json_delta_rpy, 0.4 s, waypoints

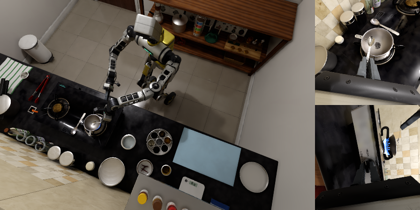R 590 -40 63, 82 52 -23, 20 13 97, 15. L 727 147 218, 61 -19 -77, -62 -72 -32, 8. Base. Camera 654 615 1309, -24 -23 -94, -68 74 -1

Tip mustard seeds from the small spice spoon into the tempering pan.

{"right": {"position": {"x": 1.9, "y": 6.4, "z": -2.9}, "rotation": {"roll": -0.1, "pitch": 0.8, "yaw": 0.7}, "grip": 0.11}, "left": {"position": {"x": -23.6, "y": 37.3, "z": 1.4}, "rotation": {"roll": -15.2, "pitch": 3.6, "yaw": 3.0}, "grip": 0.05}}
